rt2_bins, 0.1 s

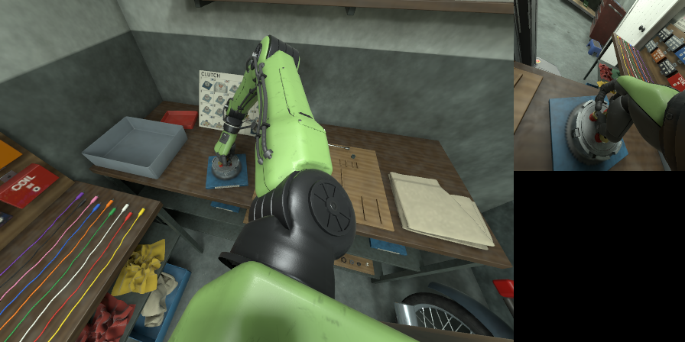R 392 -471 94, 1 -4 -100, 20 98 -3, 0, tips 12 37 107, 25 54 108, 7 44 69, -10 42 62. Base. Head -66 52. Camera 79 -69 661, 25 -56 -79, -91 -41 0

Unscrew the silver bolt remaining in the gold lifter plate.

0 129 128 127 128 128 128 255 128 128 128 128 128 128 128 128 128 128 128 128 128 128 128 128 128
